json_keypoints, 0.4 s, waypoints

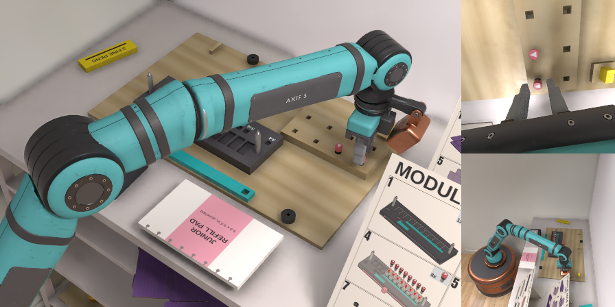R 855 -421 882, 0 0 -100, 100 4 0, 30. Camera -62 -721 1820, 59 39 -71, 55 -84 -1
{"arm": {"points": [855.1, -421.6, 1001.8, 830.0, -422.6, 881.9, 879.6, -420.4, 881.7]}}

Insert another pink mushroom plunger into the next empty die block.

{"arm": {"points": [855.0, -421.4, 990.1, 829.9, -422.3, 870.2, 879.4, -420.2, 870.1]}}
